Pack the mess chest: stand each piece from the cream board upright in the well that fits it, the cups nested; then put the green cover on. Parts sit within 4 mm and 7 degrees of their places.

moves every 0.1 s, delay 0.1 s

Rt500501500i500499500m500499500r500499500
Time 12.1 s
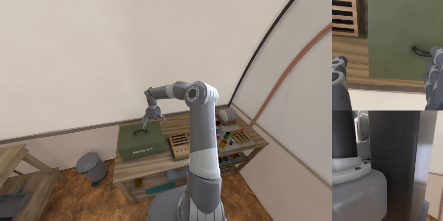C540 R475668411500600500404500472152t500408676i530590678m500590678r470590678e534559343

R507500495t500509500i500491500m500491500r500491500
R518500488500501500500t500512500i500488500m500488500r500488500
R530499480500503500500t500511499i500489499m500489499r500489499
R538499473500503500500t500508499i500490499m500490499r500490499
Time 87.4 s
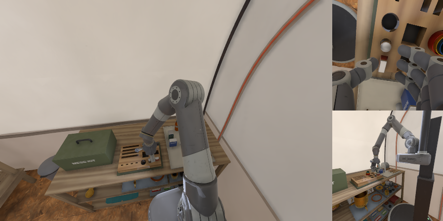C540 R473705362500600503467497594037t500469676i530529678m500529678r470529678e518553336

R541490528499502500500t500495500e537499500
R542494528e534501500
R543496528e531503501
R542498528500502500500e529504502
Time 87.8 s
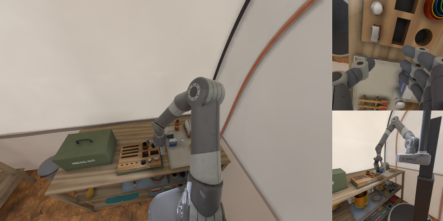C540 R491700374500600502468498595049t500463676i530535678m500535678r470535678e534551335

R542499528
R543500528499502499500
R543501528
R542502529500501500500
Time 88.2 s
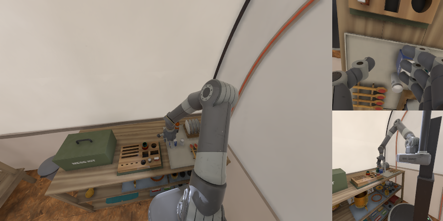C540 R509700386500600501471499596049t500463676i530535678m500535678r470535678e546554336

R542504528500502500500
R542506527e524516506
R540510527500501499500
R537513525500501500500
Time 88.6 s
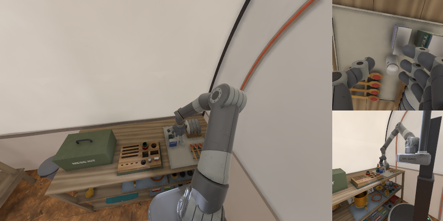C540 R528702399500600500473500596049t500463676i530535678m500535678r470535678e557559339

R526516517500501500500
R515516509
R506509504
R501503501
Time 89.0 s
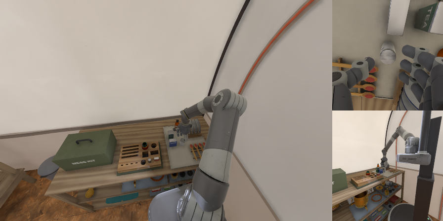C540 R537708405500600499474500596050t500463676i530535678m500535678r470535678e563567343

hold
hold
R499510500500501500500
R499520499
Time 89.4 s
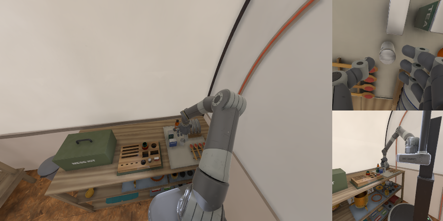C540 R538709406500600500474500597050t500463676i530535678m500535678r470535678e563568343

R499523499
R499519500t500504500i500496500m500496500r500496500
R500512500t500512500i500488500m500488500r500489500
R500505501t500508500i500493500m500493500r500493500
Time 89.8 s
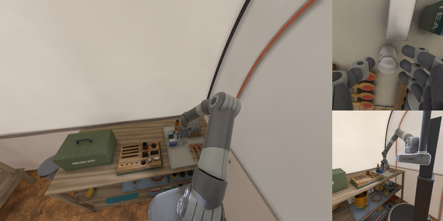C540 R537719405500600499474500597046t500464676i530533678m500533678r470534678e562573347

R500502500t500503500i500499500m500499500r500499500
Rt500504498i500500499m500498499r500500499
Rt500507498i500498499m500496499r500498499
hold
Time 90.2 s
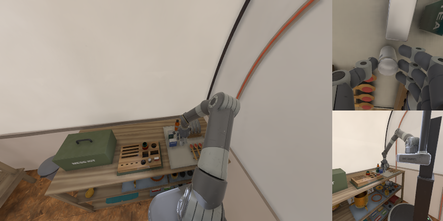C540 R537719406500600500474500597037t500470675i530528678m500530678r470529677e562574348

Rt500507499i500497500m500494499r500497500
Ri500497500m500493499r500497500
R500498500m500492498
R500487500t500506499i500498500m500491498r500498500
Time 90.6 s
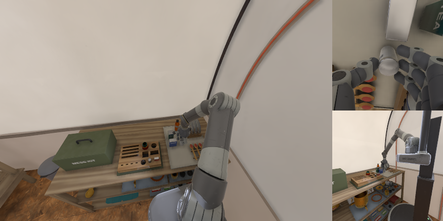C540 R537719405500600500474500597035t500472675i530525677m500530678r470525677e562574348

R500472500t500507498i500498500m500490498r500498500e502483487
R499458499e502475481
R496451497500500499500e499471478
R483455491
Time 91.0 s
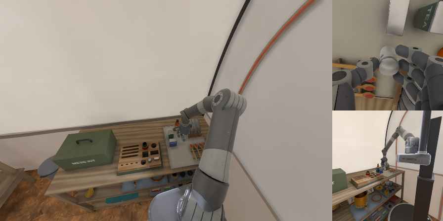C540 R537708405500600500474500597035t500472675i530523677m500531679r470523677e562567343

R470463484500500499500
R460474478500500498500
R456483475500500497500
R454489474500500498500
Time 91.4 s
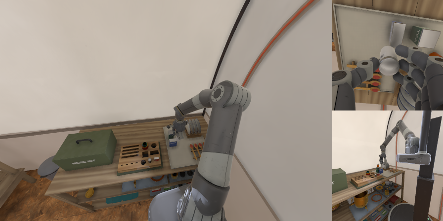C540 R523691397503600501474499597035t500472675i530522677m500531679r470523677e555554334

R454492474500500498500
R454495474500500498500i500499500m500489497r500499500e474491496
R453497474500500498500e475494498
R453499474500500498500e473496499
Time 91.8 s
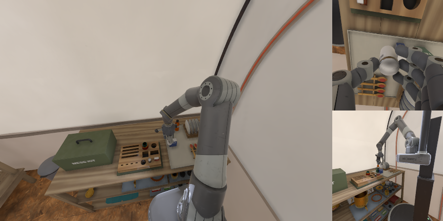C540 R503688386506600502475500597035t500472675i530522677m500531679r470522677e543548331

R454500473500500498500e471497499
R454501473500500498500e471499500
R454502473500500498500e470501501
R454505474500500498500e469503503
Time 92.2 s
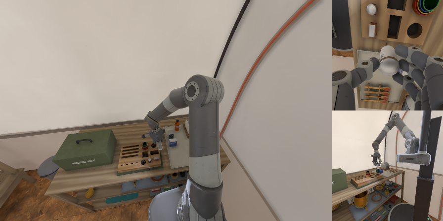C540 R483688374510599502475500597035t500472675i530522677m500530679r470522677e530546330

R454507474501499498500e468506504
R454510474e467510506
R455514474500500499500e465513507
R460522478500500498500e464519510
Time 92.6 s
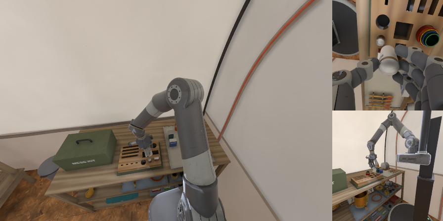C540 R463692362513599503474500597035t500472675i530522677m500530679r470522677e516549332

R467529481e465523511
R479528488501500500500e474520510
R491521494501500500500e485514508
R498512498
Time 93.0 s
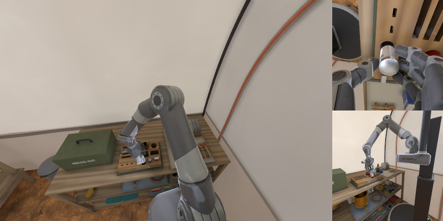C540 R451703355515599504474500597035t500472675i530522677m500530679r470522677e501558336

R499505500
hold
hold
R501499500
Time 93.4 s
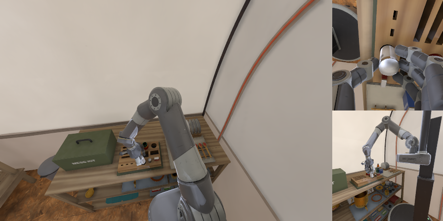C540 R450706355515599504474500597035t500472675i530522677m500530679r470522677e499560338

hold
hold
R501500498502500500500
R502501497503500500500
R502502498
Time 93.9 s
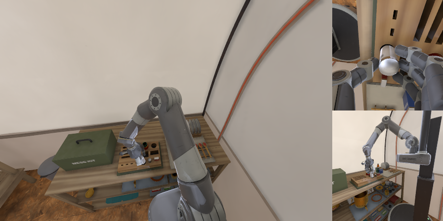C540 R450706354515599505474499597035t500472675i530522677m500530679r470522677e499560337

R501504500501500500500
R500506500
R500507500500500501500
R505509501498500507500
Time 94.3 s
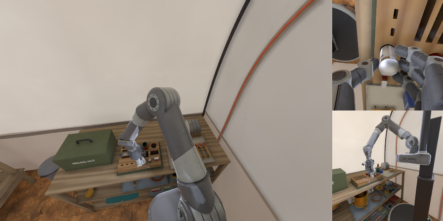C540 R451708354515599507474497597035t500472675i530522677m500530679r470522677e497560336

R510511502497500513500
R509514502497500511500
R504516501498500506500
R500514500
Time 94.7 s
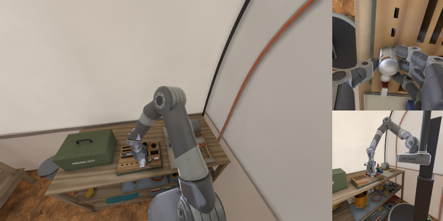C540 R453712355504600504475497597035t500472675i530522677m500530679r470522677e503561340

R500508500500500501500
R501503500t500506499m500488497
hold
hold
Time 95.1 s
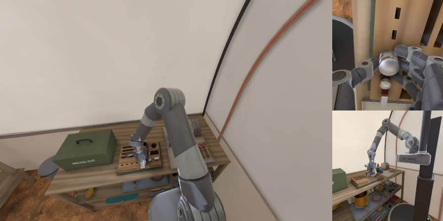C540 R453718355500600503475497597035t500472675i530522677m500530679r470522677e503564342

R500499500
Rt500505499m500491498
R500500500t500502499m500497499
Rt500499500i500501500m500501500r500501500
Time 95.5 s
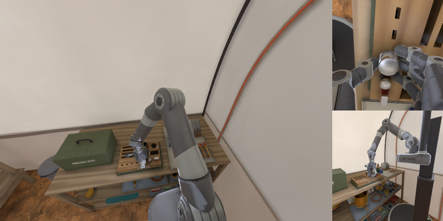C540 R453718355500600503475497597036t500472676i530522677m500530679r470522677e503564342

Rt500498500i500503500m500502500r500503500
Rt500497500i500504500m500503500r500504500
Rt500495500i500505500m500504500r500505500
Rt500494500i500509501m500505500r500508501
Ri500508501m500501500r500508501
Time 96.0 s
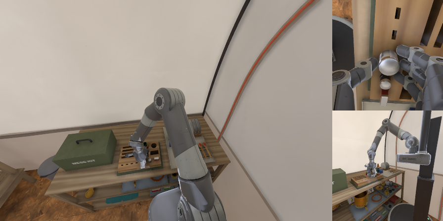C540 R453718355500600503475497597041t500469676i530524677m500533679r470525677e503564342

hold
Ri500503500m500498499
R500498500i500502500
R500487500
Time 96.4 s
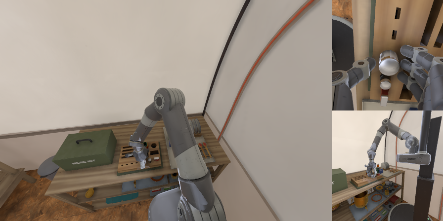C540 R453718355500600503475497597048t500464676i530533678m500535679r470533678e503564342

R502474501500499500500r500501500
R507463507500495500500
R512459515500491500500t500496500i500504500m500504500r500505500e536480491
R519466523499487500500t500493500i500507500m500506500r500507500
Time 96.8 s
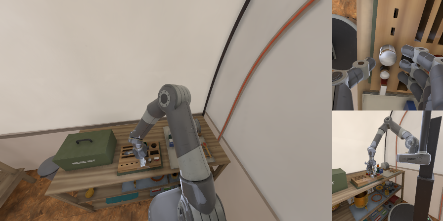C540 R455707356500600503471497596047t500464676i530534678m500534678r470534678e509557339

R523477527499484499500m500506500
R524485529499482499500
R524489529499482499500
R525492529499482500500
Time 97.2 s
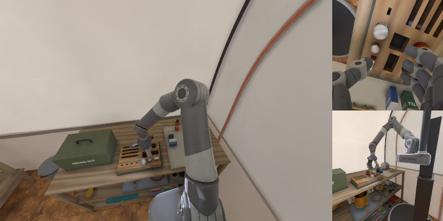C540 R463696367500600503450497587059t500458676i530540678m500540678r470540678e524553338

R525495529500482500500
R524497529500482499500
R524497529500482499500
R524498529500482500500e523511507
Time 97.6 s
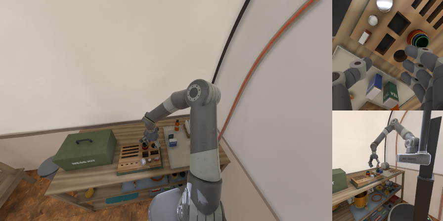C540 R474693380499600502428498570060t500458676i530540678m500540678r470540678e535556340

R525500529500482500500e522513508
R524500529500482499500e519512508
R524501529500482499500
R524502528500483500500
